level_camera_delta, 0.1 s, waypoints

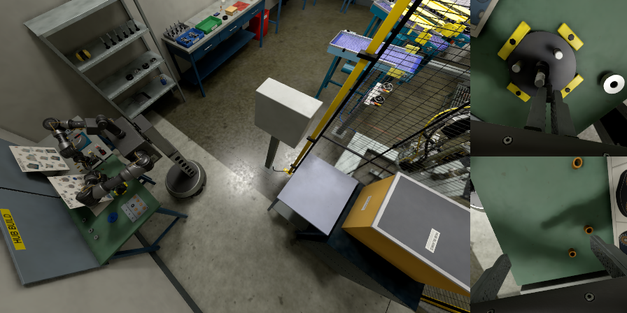R -1383 1269 554, 0 100 0, -65 0 -76, 110. L -1167 1336 374, 0 100 0, 18 0 98, 8. Base. Camera 2245, -8 90 43, 100 9 0

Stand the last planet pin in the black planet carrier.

R501500500 L500510500500500500492 B500500500
